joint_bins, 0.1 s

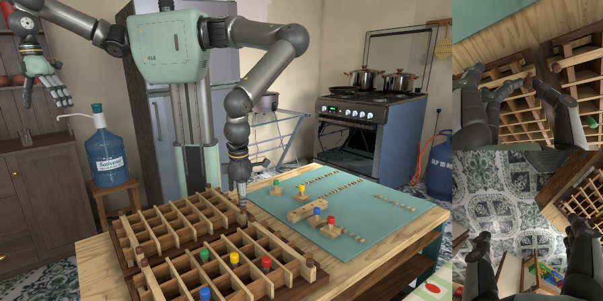R joints 133 45 -128 115 -74 24 63, 484 -269 441, 0 0 -100, 0 100 0, 126, tips 0 -75 145, 23 74 147, 0 74 147, -23 74 147. L joints 77 55 -113 94 -61 -6 -32, 448 351 115, -9 -1 -100, 94 34 -9, 10, tips 0 15 144, 23 -78 145, 0 -13 146, -23 -78 145. Torso joints 926. Base. Camera 1210 512 542, -92 -24 -32, -23 97 -6

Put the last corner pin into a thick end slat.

128 128 128 128 128 128 128 255 128 128 128 128 128 128 128 128 128 128 128 128 127 127 128 127 129 128 127 0 128 128 128 128 128 128 128 128 128 128 128 128 128 128 128 128
